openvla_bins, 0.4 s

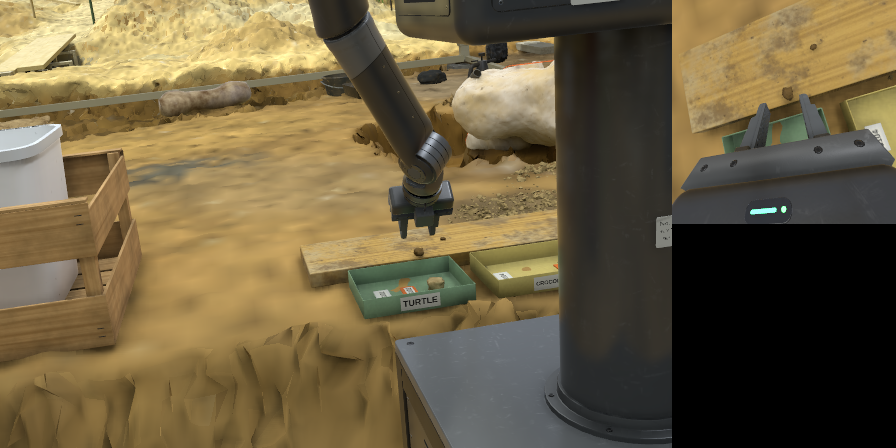R 156 11 1464, 3 55 84, 99 -12 4, 44. Camera 531, -10 -95 -28

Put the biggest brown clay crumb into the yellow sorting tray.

128 131 133 127 126 128 101
